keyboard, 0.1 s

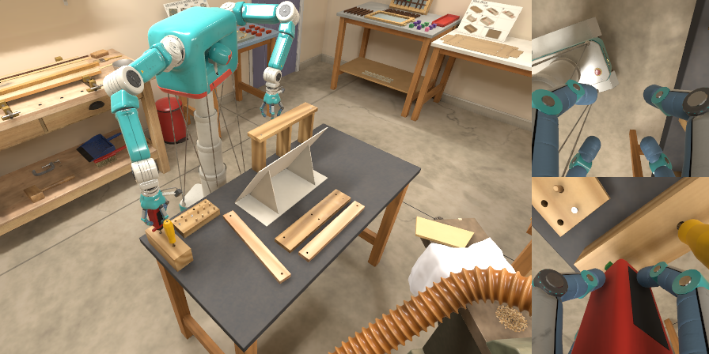R -380 882 810, -2 100 -1, -56 -2 -83, 41, tips 0 -26 123, 28 0 123, 0 28 123, -27 0 123. L 36 889 1547, 0 100 -2, 100 0 9, 56, tips 0 34 123, 34 0 123, 0 -35 123, -35 0 123. Base. Camera 1033, 0 65 76, 100 -1 0

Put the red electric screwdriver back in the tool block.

R> r6 z14 thumb 0 -4 0 index 4 0 0 middle 0 4 0 ring -4 0 0 L> x1
